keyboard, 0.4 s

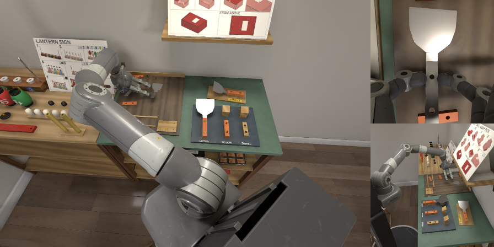R -341 750 754, 9 97 23, 99 -7 -8, 17, tips 0 -22 158, 30 123 158, 0 19 160, -30 125 157. Base. Head -40 56. Camera 771, 0 83 56, 100 0 0

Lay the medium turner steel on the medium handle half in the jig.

> x17 thumb 0 16 -10 index 0 -12 9 middle 0 -24 -16 ring 0 -10 8
